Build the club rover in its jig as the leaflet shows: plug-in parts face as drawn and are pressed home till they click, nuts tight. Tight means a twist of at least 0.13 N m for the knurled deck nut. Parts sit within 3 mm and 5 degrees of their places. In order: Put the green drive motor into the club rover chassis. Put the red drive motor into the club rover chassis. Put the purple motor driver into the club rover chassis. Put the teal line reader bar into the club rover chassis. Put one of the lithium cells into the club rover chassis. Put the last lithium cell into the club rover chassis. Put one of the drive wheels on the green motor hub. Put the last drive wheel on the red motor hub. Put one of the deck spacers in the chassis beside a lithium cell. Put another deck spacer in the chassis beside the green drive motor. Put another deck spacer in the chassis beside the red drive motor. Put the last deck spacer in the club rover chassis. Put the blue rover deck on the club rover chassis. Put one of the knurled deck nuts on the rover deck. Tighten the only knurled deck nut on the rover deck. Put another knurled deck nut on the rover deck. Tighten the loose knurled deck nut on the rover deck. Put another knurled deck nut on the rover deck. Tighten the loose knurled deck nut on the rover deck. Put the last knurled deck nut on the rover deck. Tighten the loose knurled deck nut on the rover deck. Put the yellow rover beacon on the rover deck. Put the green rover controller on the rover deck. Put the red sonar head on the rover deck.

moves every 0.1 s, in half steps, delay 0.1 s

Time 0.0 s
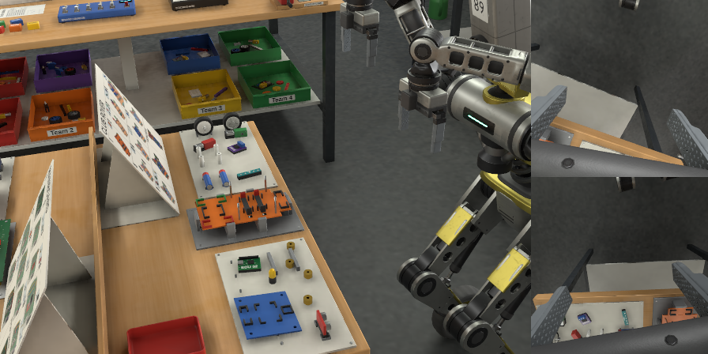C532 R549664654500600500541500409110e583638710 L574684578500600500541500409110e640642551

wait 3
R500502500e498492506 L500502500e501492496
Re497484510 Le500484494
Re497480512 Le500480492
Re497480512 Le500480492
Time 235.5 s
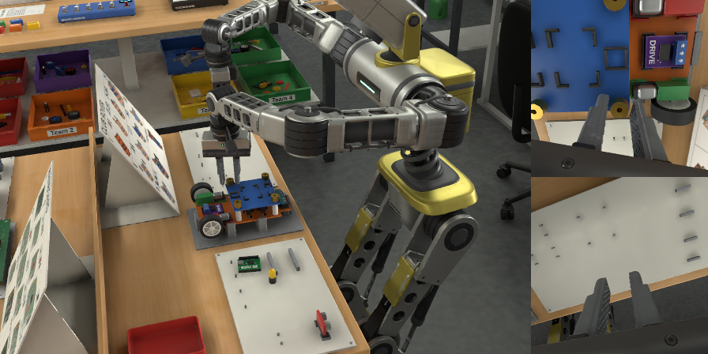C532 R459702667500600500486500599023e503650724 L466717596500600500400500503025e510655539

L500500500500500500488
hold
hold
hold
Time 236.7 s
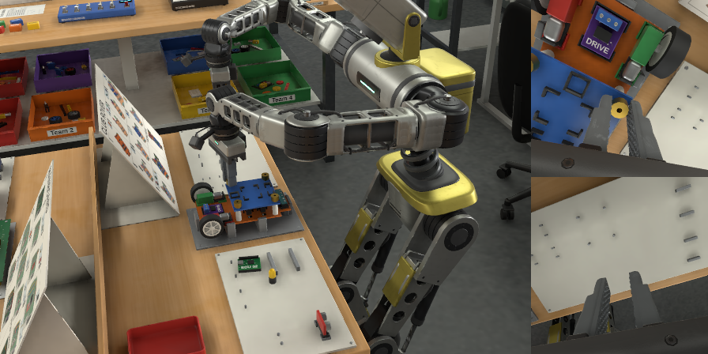C532 R459702667500600500486500599023e503650724 L466718596500600500462500593018e510657539

L502500500500614500500
L500500500500614500500
L500500500500614500500
L500500500500614500500
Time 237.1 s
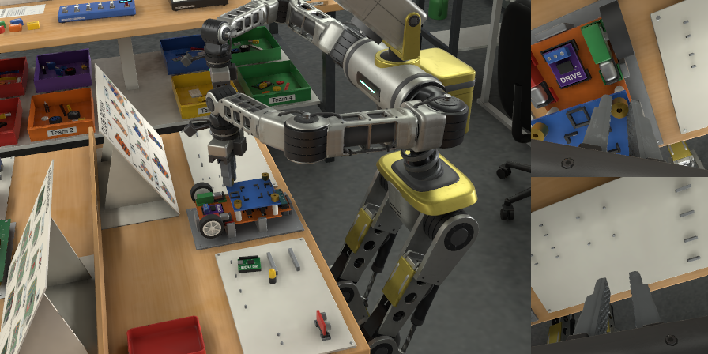C532 R459702667500600500486500599023e503650724 L466718596500600500544500590018e510658539

L500500498500614500500
L500500498500614500500
L500500498500614500500
L500500498500614500500
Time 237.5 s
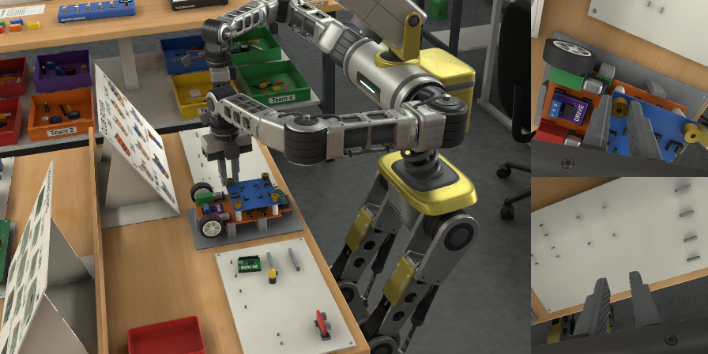C532 R459702667500600500486500599023e503650724 L466718596500600500596500528018e510659539

L500500498500614500500
L500500498500614500500
L499500498500614500500
L498500500500614500500
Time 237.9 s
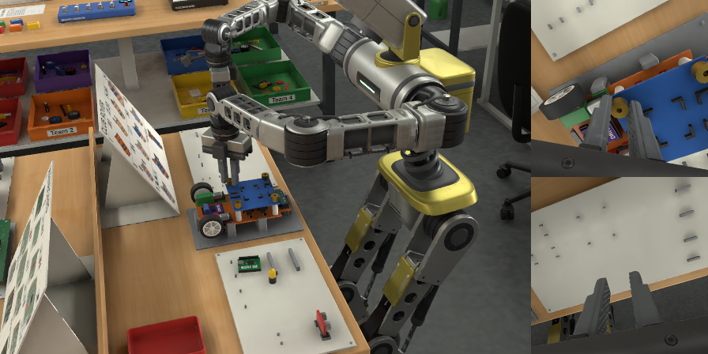C532 R459702667500600500486500599023e503650724 L466718596500600500585500447018e510660539

L500500500500614500500
L500500500500614500500
L500500500500614500500
L500500500500614500500
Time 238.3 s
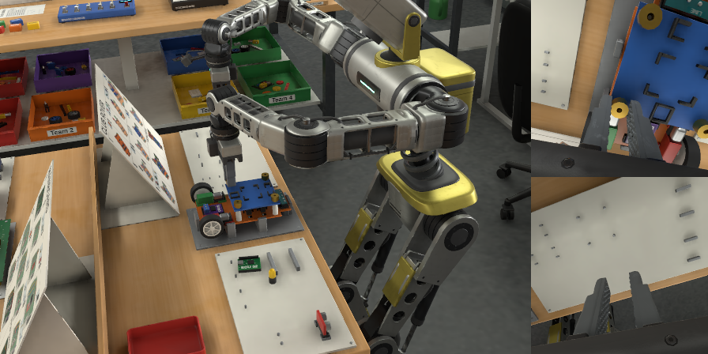C532 R459702667500600500486500599023e503650724 L466718596500600500518500402018e510661539

L500500500500614500500
L500500500500614500500
L500500500500588500500
L500500502500544500500
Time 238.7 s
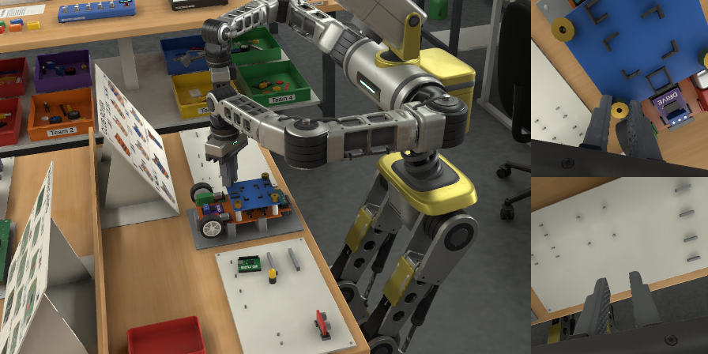C532 R459702667500600500486500599023e503650724 L466718596500600500448500415018e510661539

hold
hold
L500500502500500500510
L500500500500500500507
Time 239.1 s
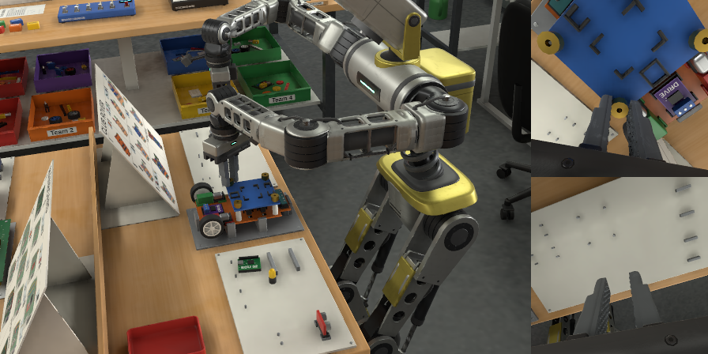C532 R459702667500600500486500599023e503650724 L466718596500600500432500426018e510661539

hold
hold
L500500500500492500500
L500500500500454500500
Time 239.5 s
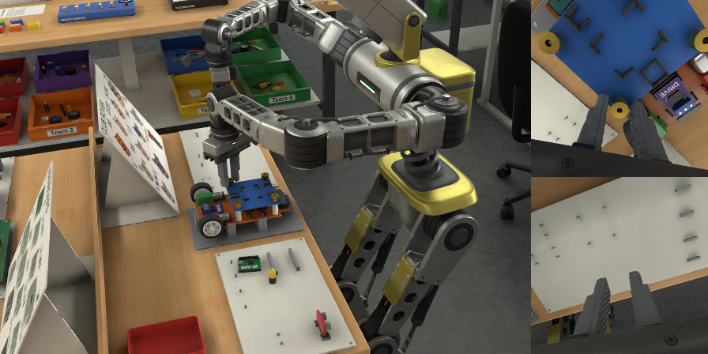C532 R459702667500600500486500599023e503650724 L466718596500600500433500426025e510661539

L500500500500412500500
L500500500500390500500
L500500500500386500500
L500500500500386500500
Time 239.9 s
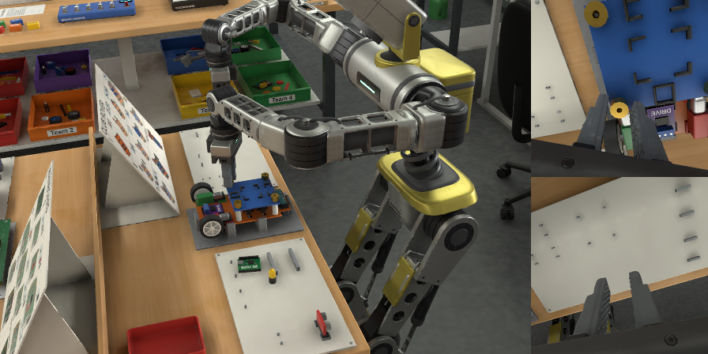C532 R459702667500600500486500599023e503650724 L466718596500600500490500401025e510661539

L500500500500386500500e500488502
L500500500500386500500
L500498500500386500500
L500500500500386500500
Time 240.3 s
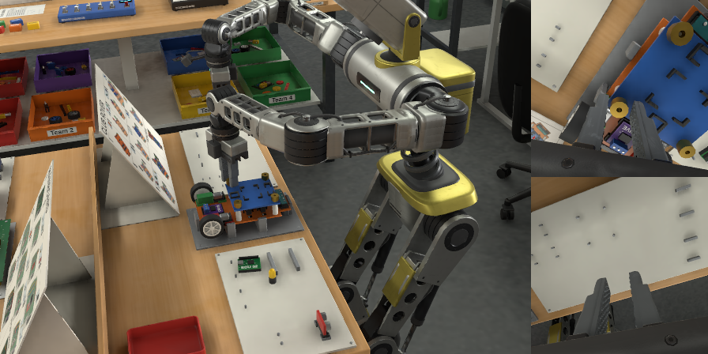C532 R459702667500600500486500599023e503651724 L466718596500600500567500426025e510659539

L500500500500386500500
L500500500500386500500
L500500500500386500500
L500500500500386500500
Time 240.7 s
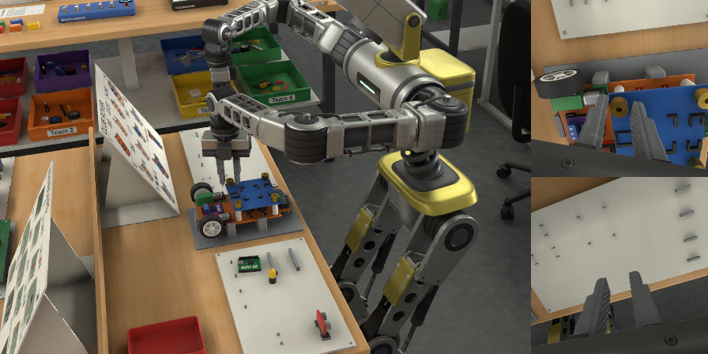C532 R459702667500600500486500599023e503650724 L466718596500600500600500500025e510659539

L500500500500386500500
L500500500500386500500
L500500500500386500500
L500500500500386500500
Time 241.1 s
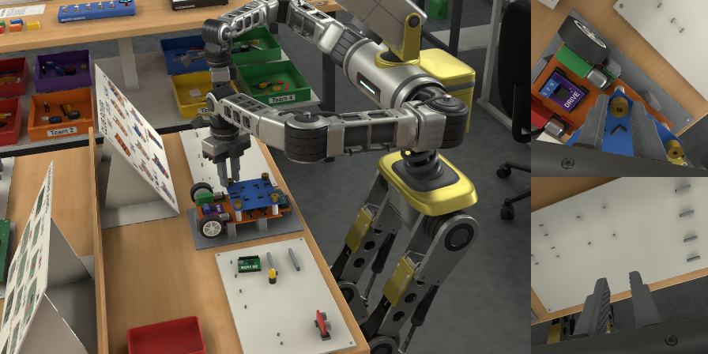C532 R459702667500600500486500599023e503650724 L466718596500600500567500574025e510658539

L500500500500386500500
L500500500500386500500
L500500500500388500500
L500498500500388500500
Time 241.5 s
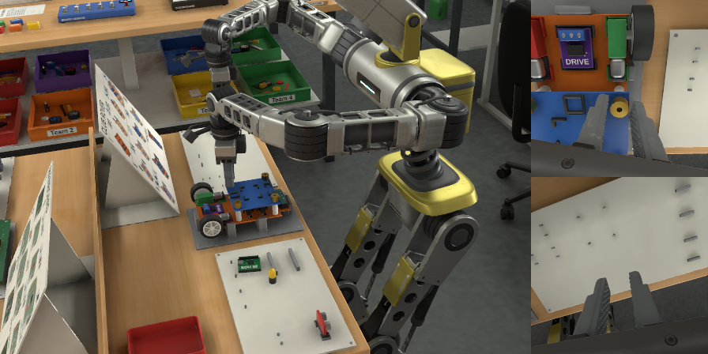C532 R459702667500600500486500599023e503650724 L466718596500600500490500599025e510657539

L500498500498386500500
L500500500498386500500
L500502500500386500500
L500500500500386500500
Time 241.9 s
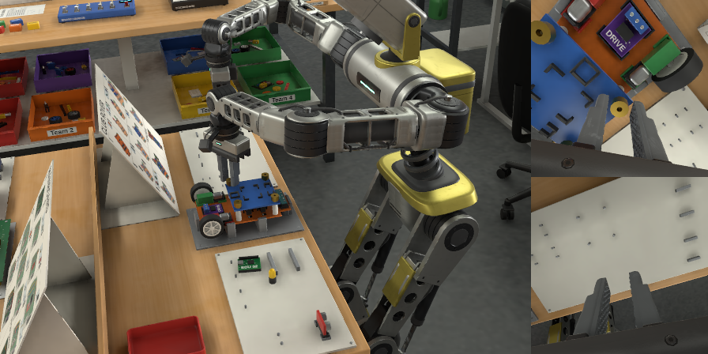C532 R459702667500600500486500599023e503650724 L466717596500600500426500568025e510656539

L500500500500394500500
L500500500500432500500
L500500500500474500500
hold
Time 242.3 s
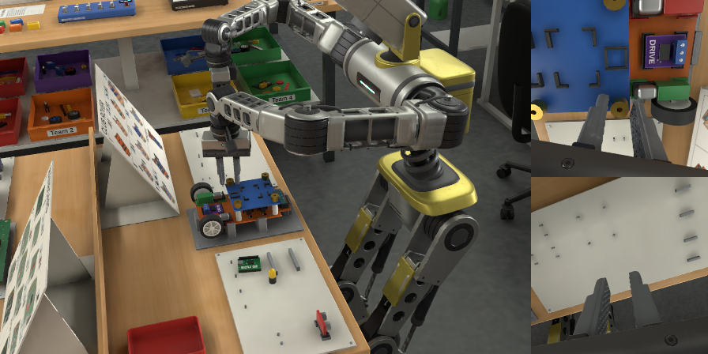C532 R459702667500600500486500599023e503650724 L466718596500600500400500502025e510655540

L500500500500500500487
hold
hold
hold
L500500500500508500494
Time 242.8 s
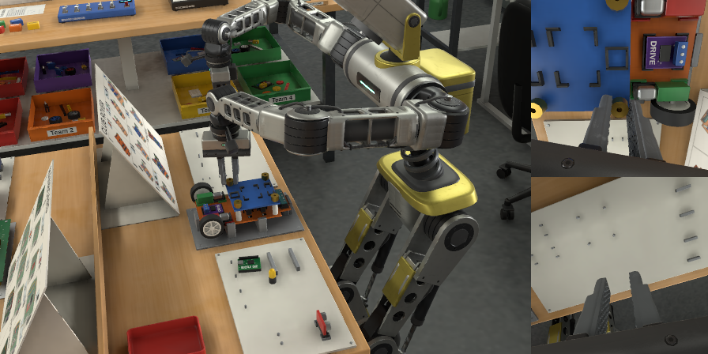C532 R459702667500600500486500599023e503650724 L466717596500600500400500502018e510655540

L500500500500548500500
L500500500500590500500
L500500500500610500500
L500500500500612500500
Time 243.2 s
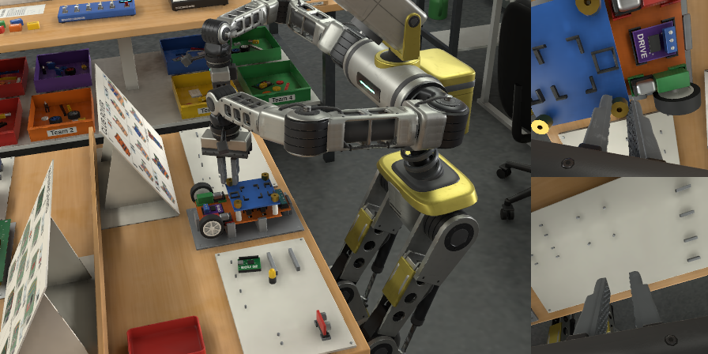C532 R459702667500600500486500599023e503650724 L466717596500600500406500535018e510655539

L502500500500614500500
L502500500500614500500
L500500500500614500500
L500500500500614500500
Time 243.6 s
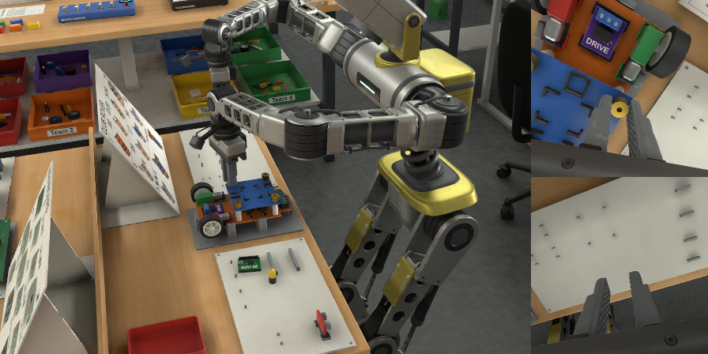C532 R459702667500600500486500599023e503650724 L466718596500600500462500593018e510657539

L500500500500614500500
L500500500500614500500
L500500500500614500500
L500500500500614500500
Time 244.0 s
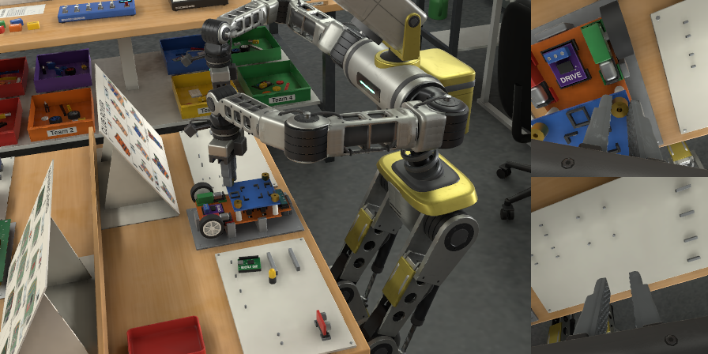C532 R459702667500600500486500599023e503650724 L466718596500600500544500590018e510658539

L500500500500614500500
L500500500500614500500
L500500498500614500500
L499500498500614500500
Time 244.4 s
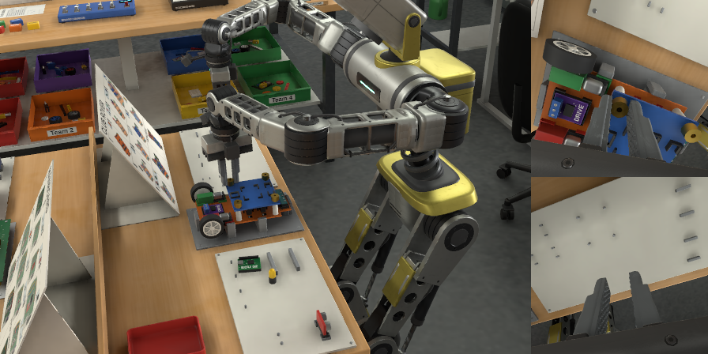C532 R459702667500600500486500599023e503650724 L466718596500600500596500528018e510659539

L498500500500614500500
L500500500500614500500
L500500500500614500500
L500500500500614500500
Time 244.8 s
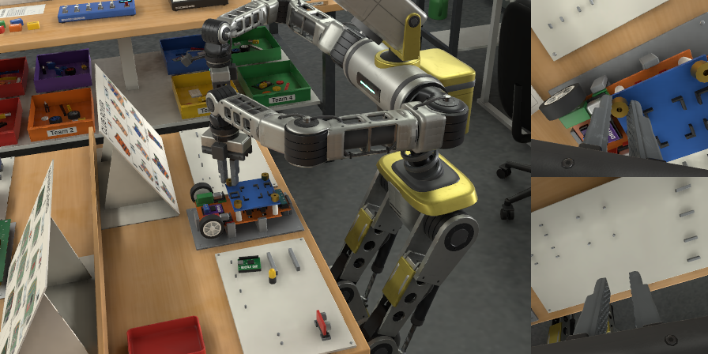C532 R459702667500600500486500599023e503650724 L466718596500600500585500448018e510660539

L500500500500614500500
L500500500500614500500
L500500500500614500500
L500500500500614500500
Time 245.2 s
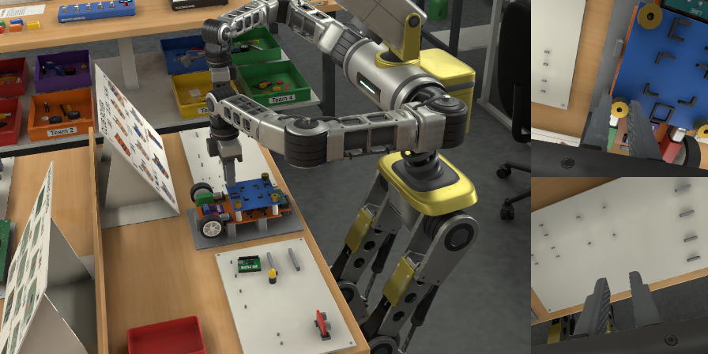C532 R459702667500600500486500599023e503650724 L466718596500600500518500402018e510661539

L500500500500614500500
L500500502500606500500
L500500502500568500500
hold
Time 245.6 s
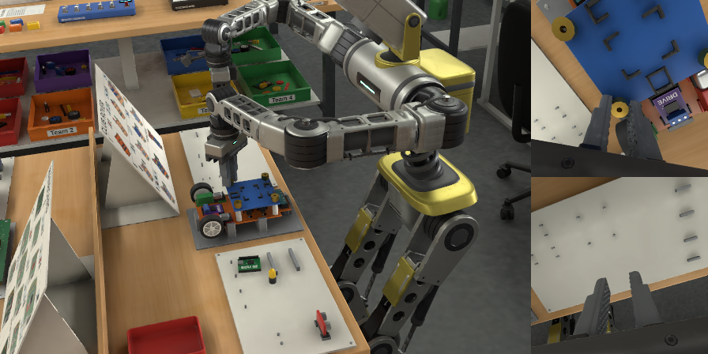C532 R459702667500600500486500599023e503650724 L466718596500600500441500419018e510661539

hold
hold
L500500500500500500510
L500500500500500500507
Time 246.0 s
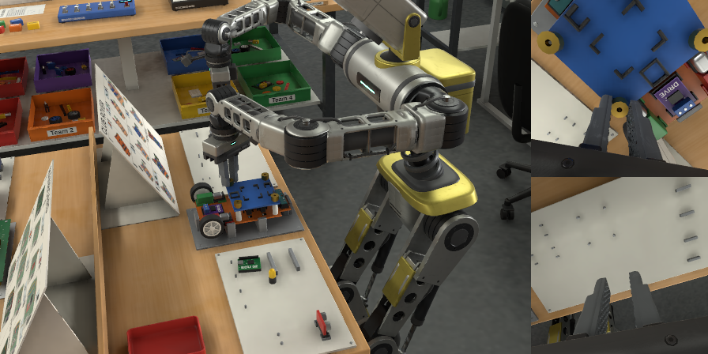C532 R459702667500600500486500599023e503650724 L466718596500600500432500426018e510661539

hold
hold
L500500500500476500500
L500500500500436500500
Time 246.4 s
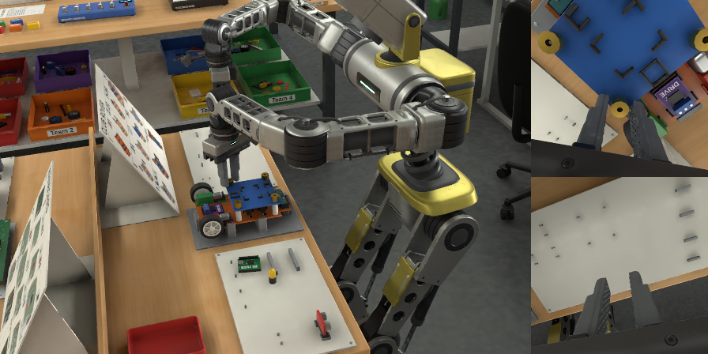C532 R459702667500600500486500599023e503650724 L466718596500600500433500425025e510661539

L500500500500406500500
L500500500500394500500
L500500500500392500500
L500500500500392502500
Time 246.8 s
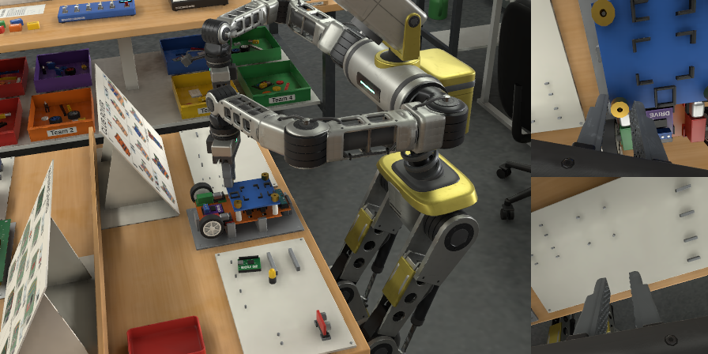C532 R459702667500600500486500599023e503650724 L466718596500600500485500401025e510661539

L500500498500394502500
L500500498500394500500
L500500500500392500500e500492502
L500500500500392500500
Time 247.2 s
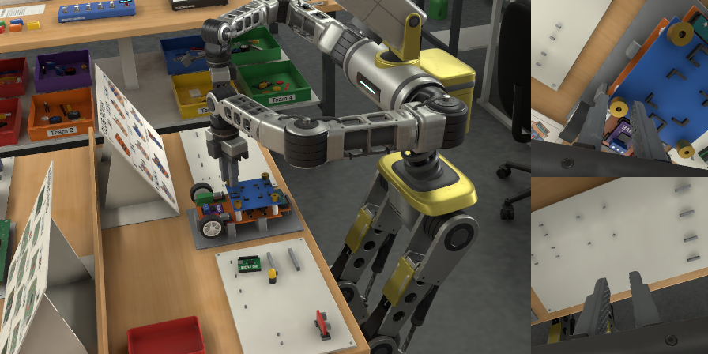C532 R459702667500600500486500599023e503650724 L466718596500600500567500426025e510661539

L500500500502394500500
L500500500502394500500
L500500500500394500500
L500500500500394500500
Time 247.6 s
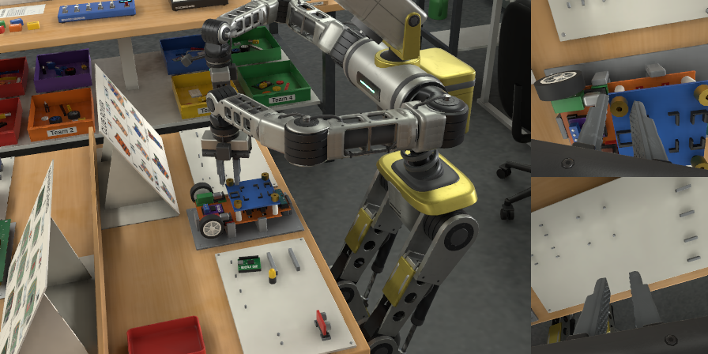C532 R459702667500600500486500599023e503650724 L466718596500600500600500495025e510660539

L500500500500392500500
L500498500500392500500
L500498500500394500500
L500500500500394500500
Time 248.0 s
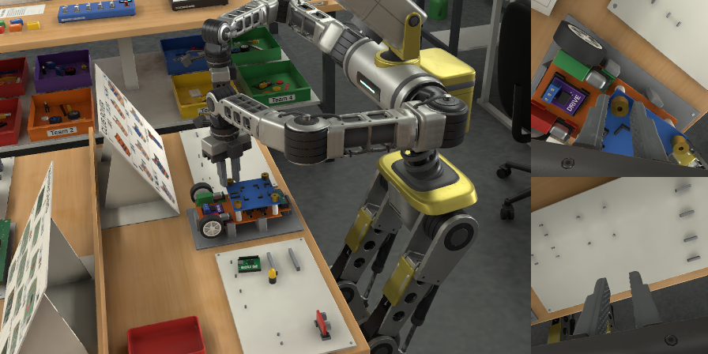C532 R459702667500600500486500599023e503650724 L466717596500600500574500567025e510659539

L500500500500392500500
L500500500500392500500
L500500502500394500500
L500500500500394500500
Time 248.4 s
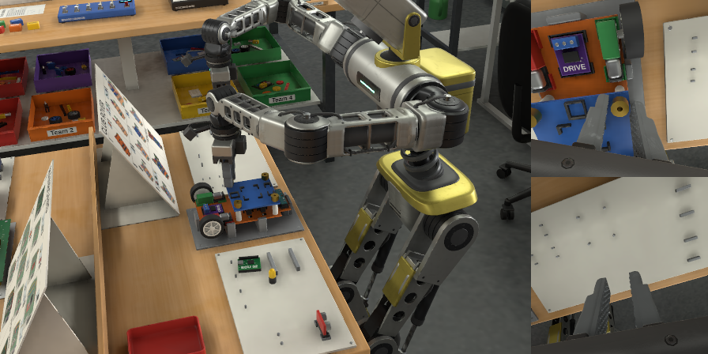C532 R459702667500600500486500599023e503650724 L466717596500600500514500599025e510658539

L500500500500394500500
L500500500500392500500e499488504
L502500500500416500500
L500500500500458500500
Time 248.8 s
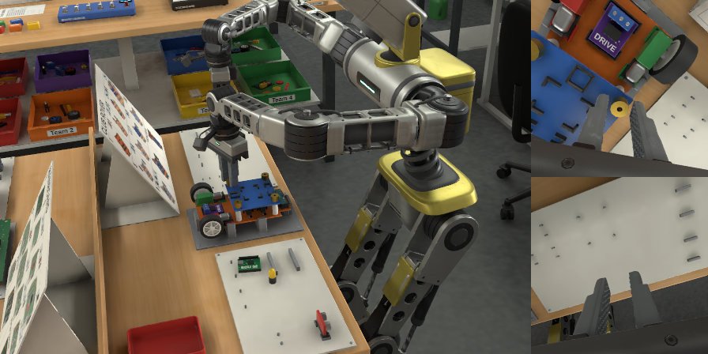C532 R459702667500600500486500599023e503650724 L466718596500600500434500575025e510657539

L500500500
L500500500
L500500500500502500487
hold
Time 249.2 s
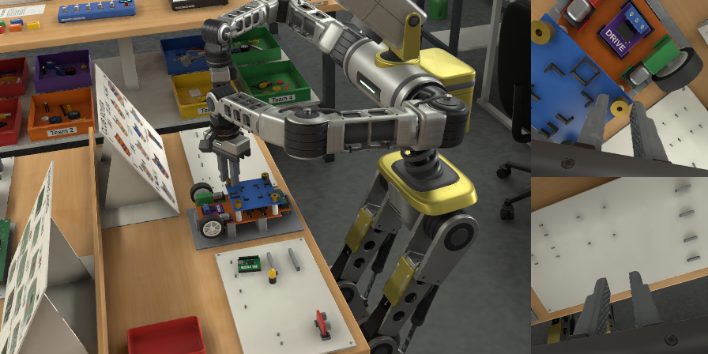C532 R459702667500600500486500599023e503650724 L466717596500600500426500568025e510656539

L500500500500500500500
hold
L500500500500524500494
L500500500500570500500
L500500500500602500500
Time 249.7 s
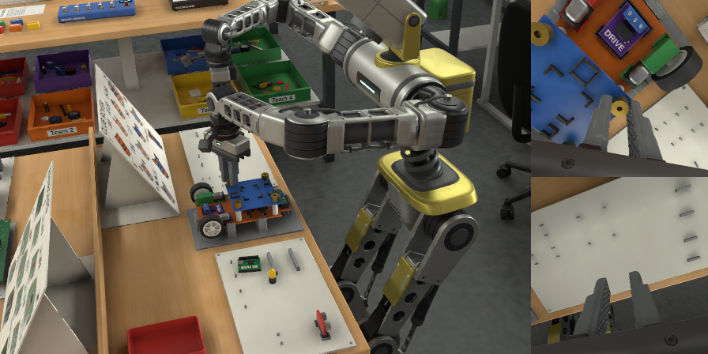C532 R459702667500600500486500599023e503650724 L466717596500600500431500572018e510656539

L500500500500612500500
L500500500500614500500
L500500500500614500500
L500500500500614500500
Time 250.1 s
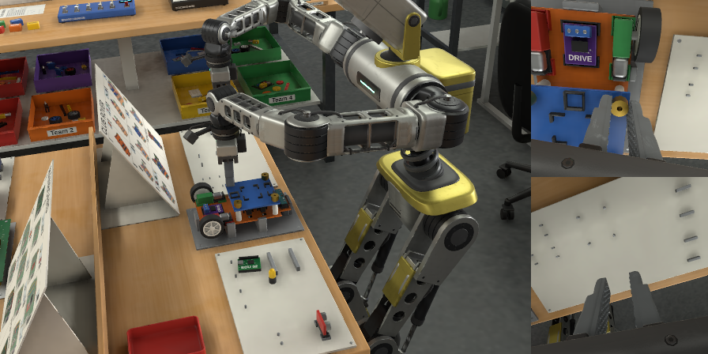C532 R459702667500600500486500599023e503650724 L466717596500600500502500600018e510658539

L500500500500614500500
L500500500500614500500
L500500500500614500500
L500500500500614500500
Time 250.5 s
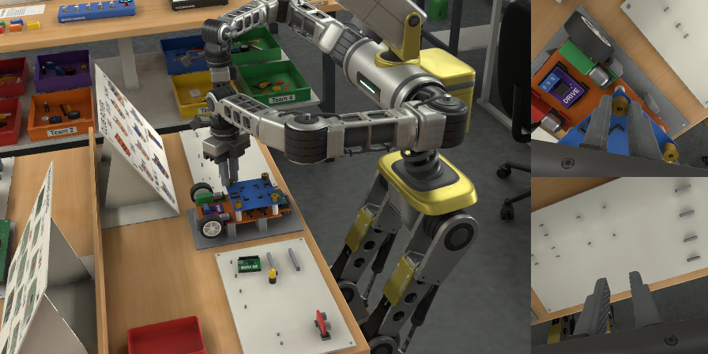C532 R459702667500600500486500599023e503650724 L466717596500600500576500565018e510659539

L500500500500614500500
L500500500500614500500
L500500500500614500500
L500500500500614500500
